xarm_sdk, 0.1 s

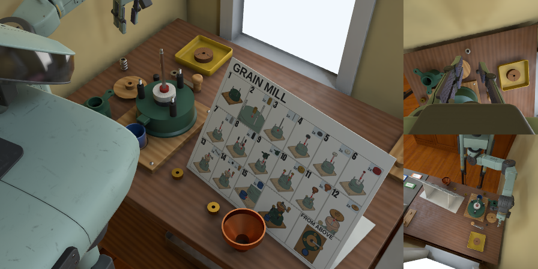R 808 245 186, 10 22 -97, 91 -41 0, 34. Base. Camera -173 -460 1004, 61 30 -73, 44 -90 -1
arm.set_servo_cartesian([808.2, 245.1, 185.6, 180.0, -14.0, 65.9])
arm.set_gripper_position(241)
base.move(0.0, 0.0, 0.0)

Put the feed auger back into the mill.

arm.set_servo_cartesian([809.3, 274.3, 147.0, 180.1, -12.4, 70.6])
base.move(0.2, 0.1, 0.0)
